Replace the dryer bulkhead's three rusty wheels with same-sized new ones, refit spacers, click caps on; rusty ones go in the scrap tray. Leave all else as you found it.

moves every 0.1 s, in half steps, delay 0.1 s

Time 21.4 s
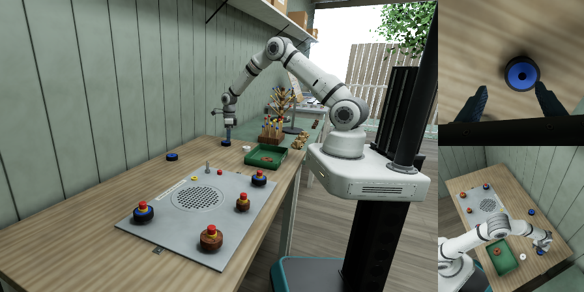C519 R515606584500600500502500600070e566486535

hold
hold
hold
R500522500
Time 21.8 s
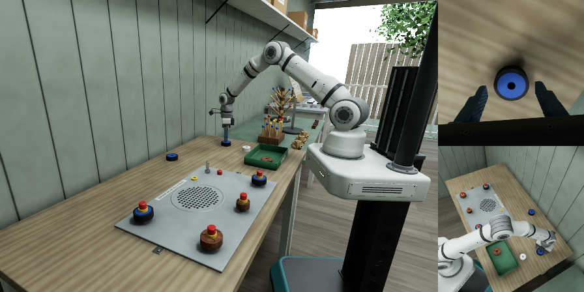C519 R512606587500600500502500600070e565489537

R500540500
R502536501
R502522501
hold
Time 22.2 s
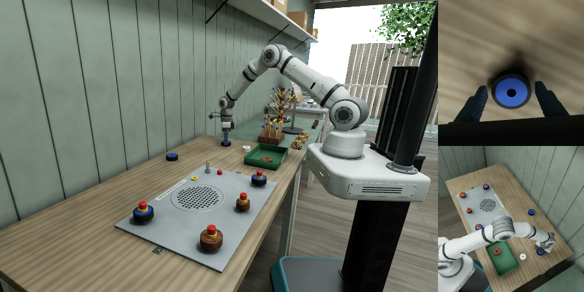C519 R513613587500600500502500600070e564492538

hold
R500500500500500500474
hold
hold
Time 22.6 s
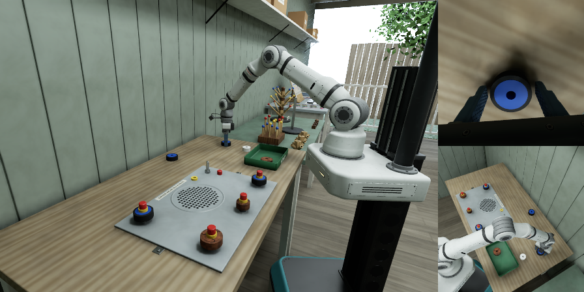C519 R513614587500600500502500600070e563493539

hold
hold
hold
hold
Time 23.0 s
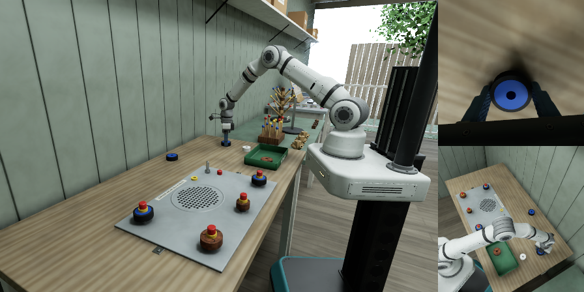C519 R513614587500600500502500600056e563493539

hold
R500486500
R500474496
R498468477
R491470454
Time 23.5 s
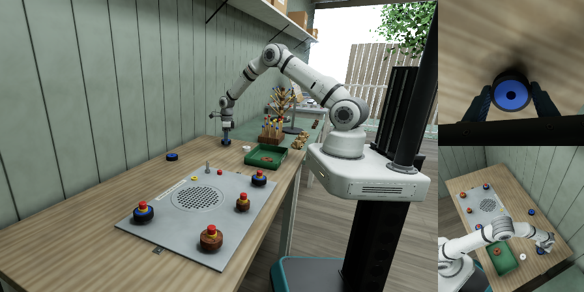C519 R513610587500600500502500600056e564491538

R482472427
R478474408
R477476398
R477480398
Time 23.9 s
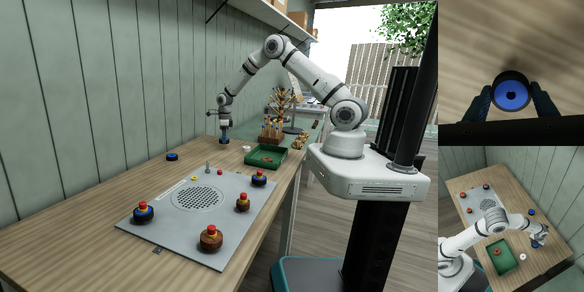C519 R509604570500600501502499600056e563483529

R479482399
R479482399
R476482400
R476482400
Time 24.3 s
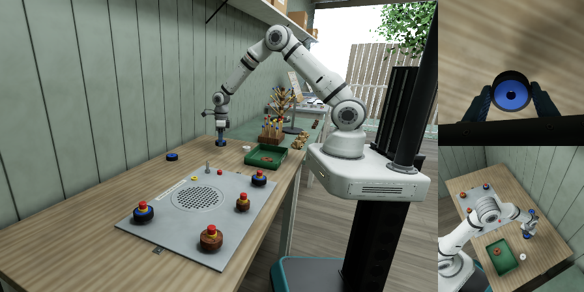C519 R504601548500600500502500600056e562476516

R479484399
R479486399
R479486399
R476486400
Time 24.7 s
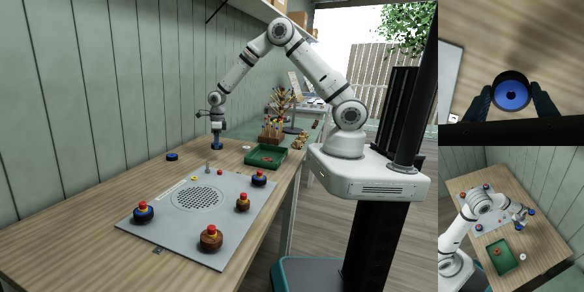C519 R499597525500600500502500600056e560472504

R476490400
R476492400
R479494399
R479498402
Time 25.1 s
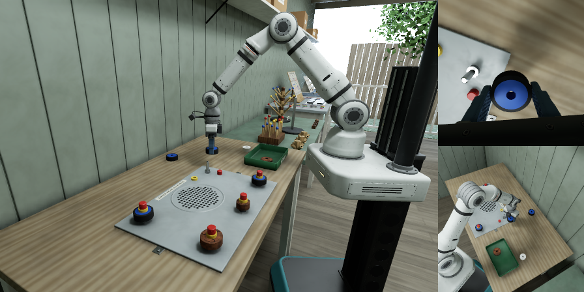C519 R494595503500600500503500600056e559470492

R482502420
R486508444
R492506471
hold
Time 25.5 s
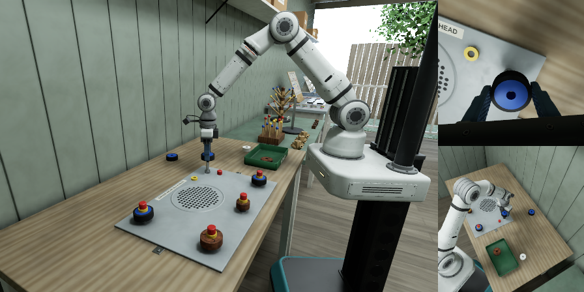C519 R491596488500600500502500600056e557471484

hold
hold
R500506500
R500512500
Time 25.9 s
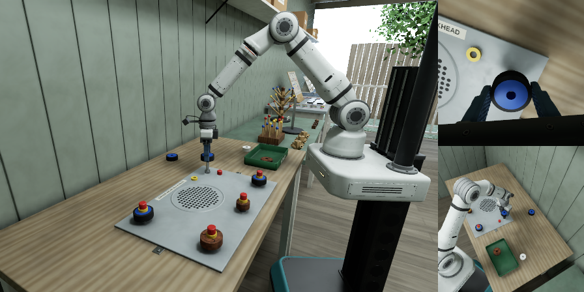C519 R490596487500600500502500600056e556471483

R500518500
R500520500
R500526500
R502532501
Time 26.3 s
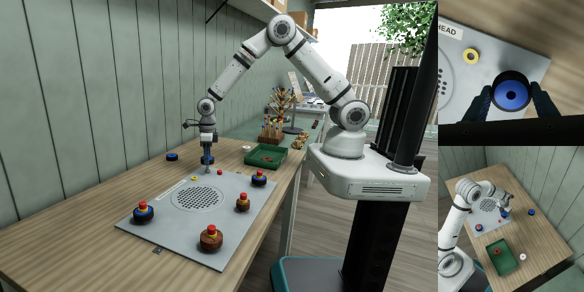C519 R490601487500600500502500600056e554473483

R500532500
R500528500
R501522498
R500514500
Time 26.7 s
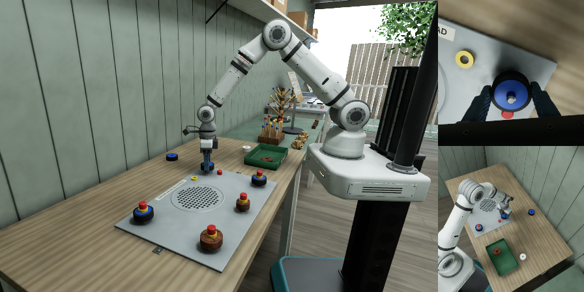C519 R491608487500600500502500600056e551477483

hold
hold
R500502500500500500510
R500500500
hold
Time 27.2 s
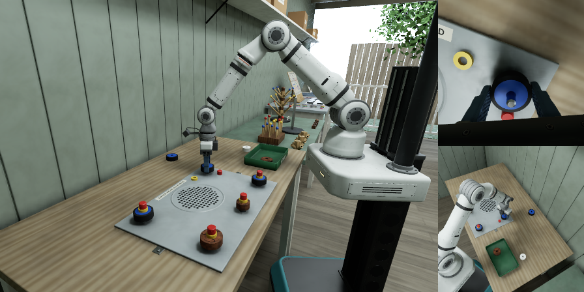C519 R490609487500600500503500600056e550478484

hold
R503500499500500500504
hold
R500496500
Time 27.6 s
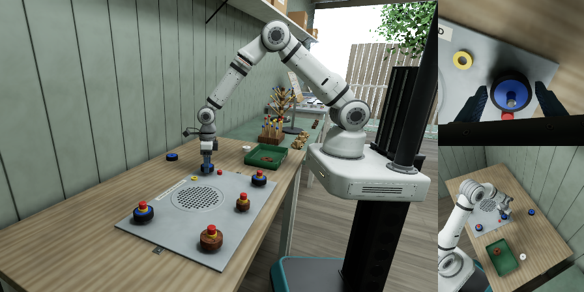C519 R491609487500600500503500600070e550478483

R500484500
R500470500
R500458500
R502454497500500500464
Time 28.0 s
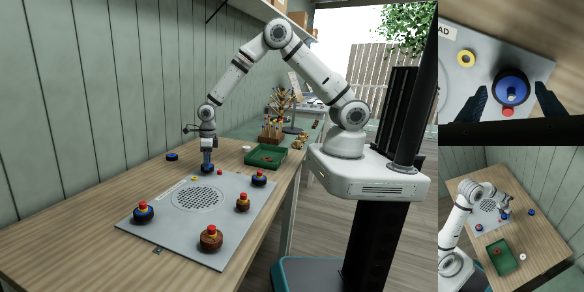C519 R491604487500600500502500600070e552476483

R510460480
R520468461
R529476435
R538484417
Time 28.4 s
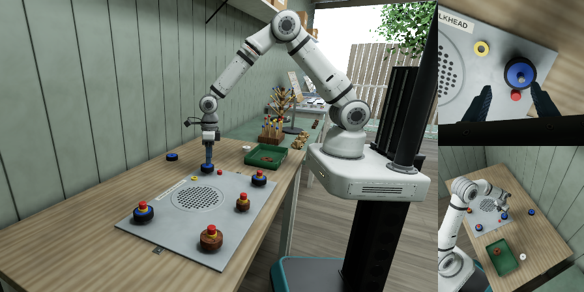C519 R493596481500600500503500600052e557470481

R542490411
R543494409
R541498408
R540498410
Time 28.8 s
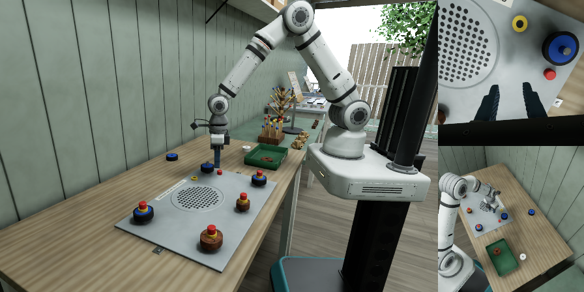C519 R503594462500600500503500600034e563465471

R540500410
R542502411
R542502411
R541502408
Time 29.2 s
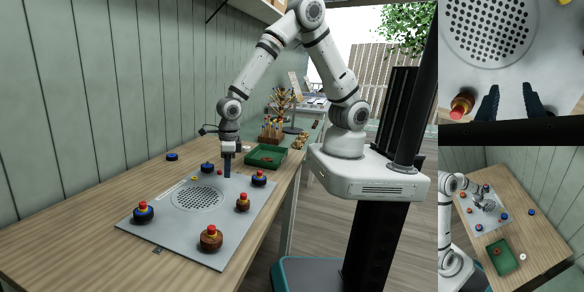C519 R512595442500600500503500600034e568463461

R541502408
R541502412500500500500
R533502429
R523502448
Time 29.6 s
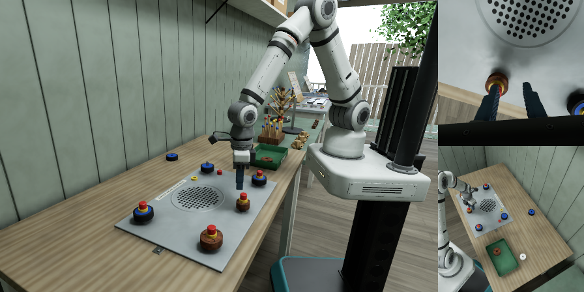C519 R521595423500600501503499600034e572463451

R512502474
hold
R500498500
hold
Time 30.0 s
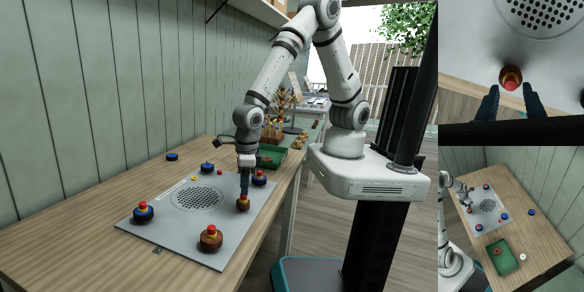C519 R523595418500600500503500600034e573463447

hold
hold
R500518500
R500532500
R498530499
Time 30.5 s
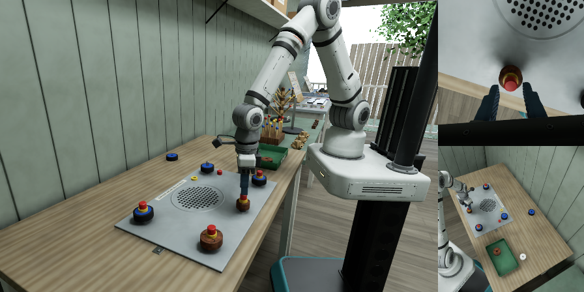C519 R523597418500600500503500600034e573464447

R500520500
hold
hold
R500500500500500500475
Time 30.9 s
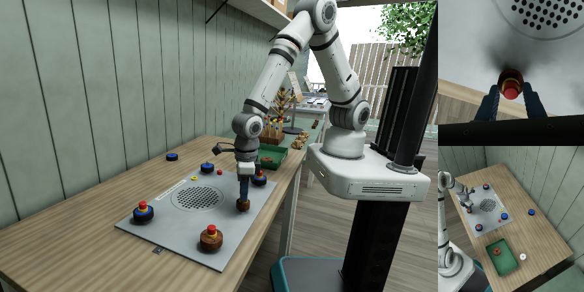C519 R523601418500600500503500600034e570467445

hold
hold
hold
hold
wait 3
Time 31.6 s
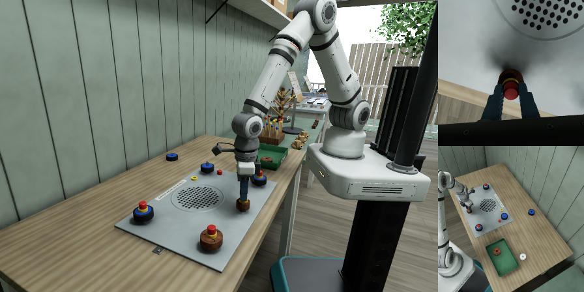C519 R523601418500600500503500600022e570467445

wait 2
R500492500
R500484500
R500472500
R502466501
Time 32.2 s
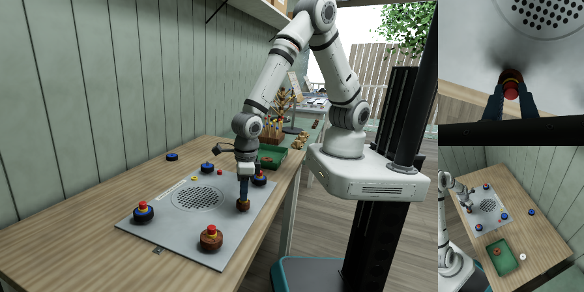C519 R523601418500600500503500600021e570466446

hold
R500498500
hold
hold
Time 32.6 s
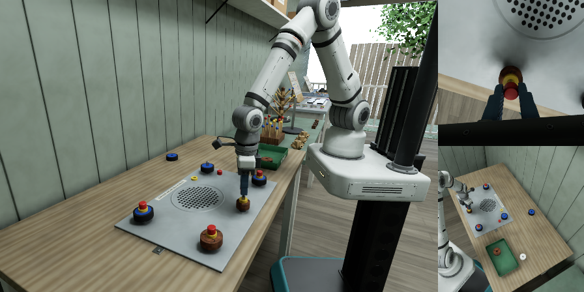C519 R523597418500600500503500600021e573464447

R488488493
R473482483
R459500474
R451530469
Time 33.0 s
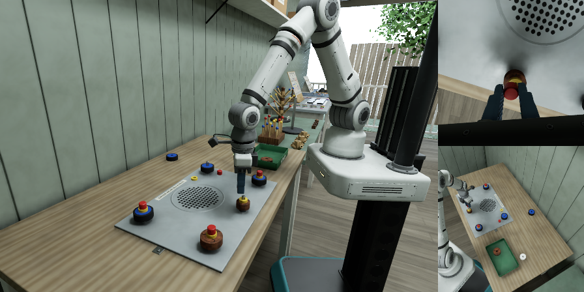C519 R519594415500600500503500600021e572464447

R456562472
R468578480
R483566489
R495544497
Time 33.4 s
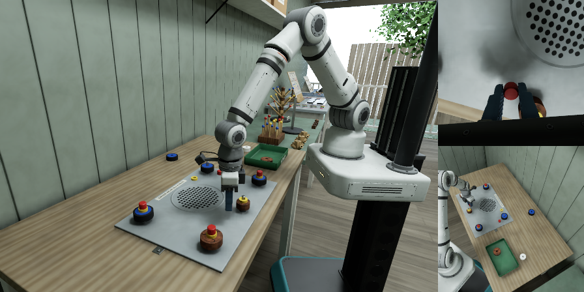C519 R511608410501600501503499600021e562475441

R500522500
R502508501500500500513
hold
hold
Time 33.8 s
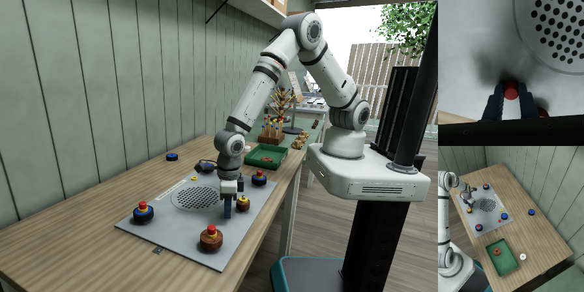C519 R511612410500600500503500600021e559479439

hold
hold
hold
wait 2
R500478500500500500505
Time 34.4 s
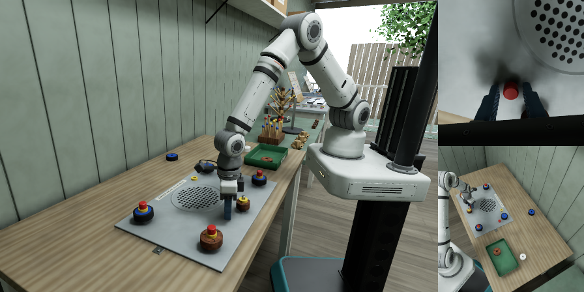C519 R511612410500600500503500600034e559479439

R502454501
R508440505
R517442511
R527452517
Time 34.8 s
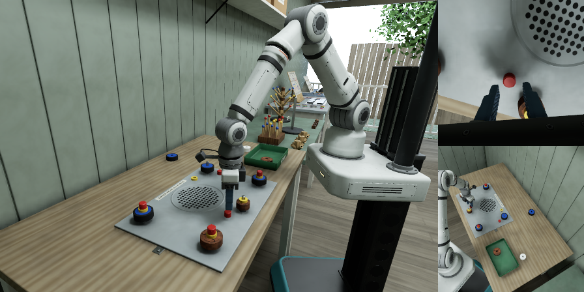C519 R512603411500600500503500600036e563474441

R536466522500500500500
R538488522
R537512521
R529530518
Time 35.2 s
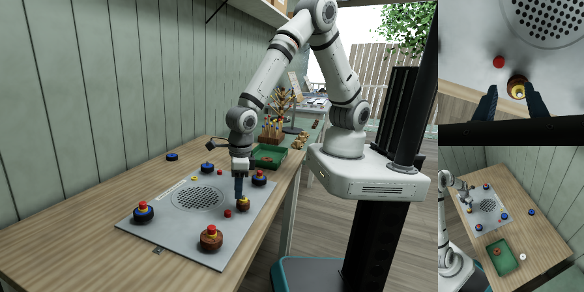C519 R519597415500600500503500600039e570466445

R522536514
R512528507
R503516502
R500506500
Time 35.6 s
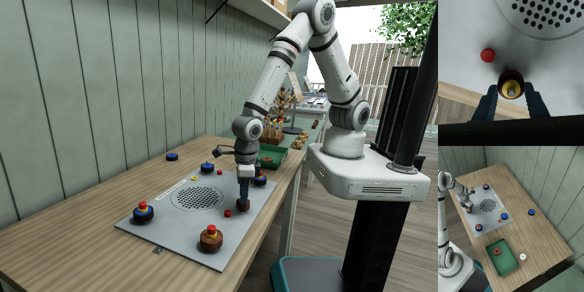C519 R523604418500600500503500600039e569468445

hold
R500500500500500500474
hold
hold
R500498500
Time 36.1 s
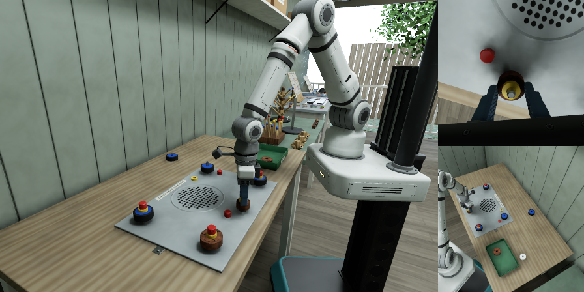C519 R523604418500600500503500600036e568468444

hold
hold
hold
hold
R500476500
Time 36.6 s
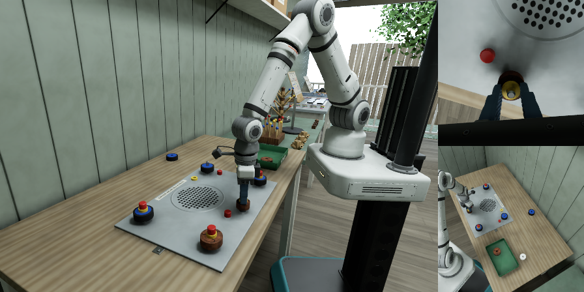C519 R523604418500600500503500600026e569468445

R499452502
R492450509
R477466518
R460498529
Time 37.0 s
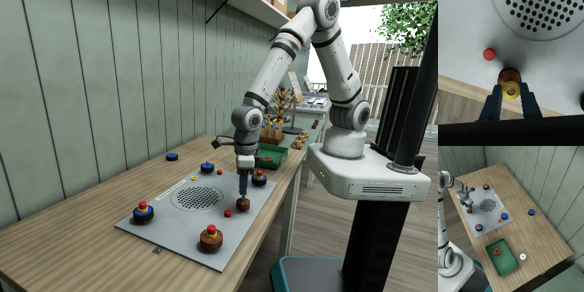C519 R522596419500600500502500600026e572464447

R454528535
R459562531
R471580524
R484568511
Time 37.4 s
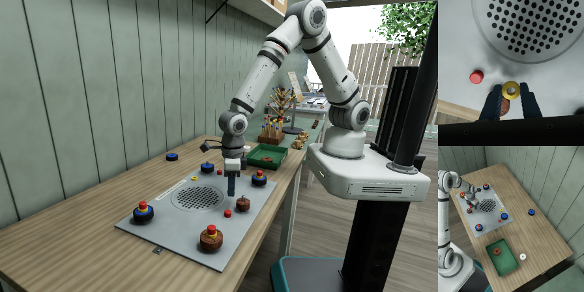C519 R513604426501600500503500600026e565469449

R495542504
R502520501
R502508501500500500513
hold
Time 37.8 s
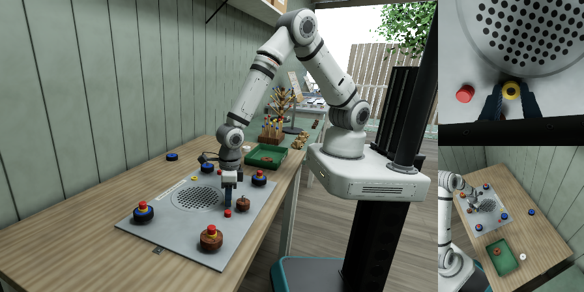C519 R511613427500600500503500600026e558475448

hold
hold
hold
hold
R500474500500500500517
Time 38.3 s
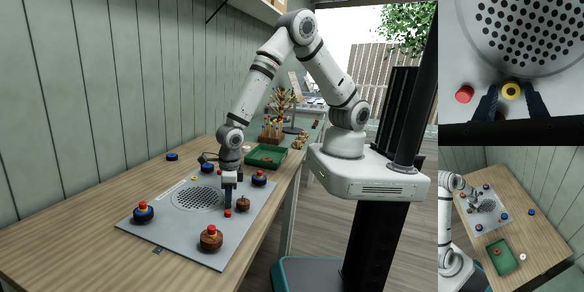C519 R511613427500600500503500600039e558476448

R503448499
R513430491
R525428483
R537448471
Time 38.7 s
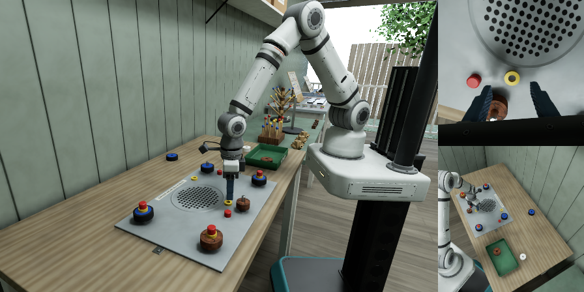C519 R513601425500600500503500600056e564470450

R546476465
R542510467500500500500
R529534476
R515550488
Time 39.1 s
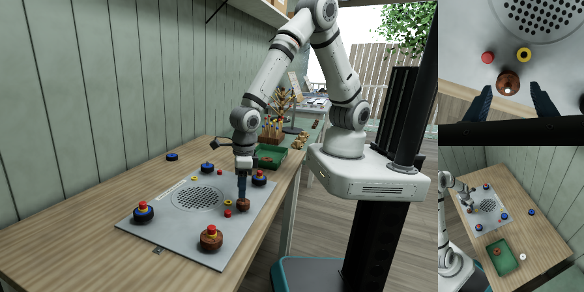C519 R522599419500600500502500600056e571465448

R503550495
R501538498
R500522500
hold
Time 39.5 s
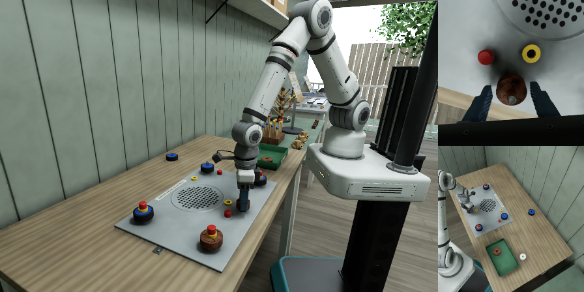C519 R523608418500600500503500600056e567470443

hold
R500500500500500500474
hold
hold
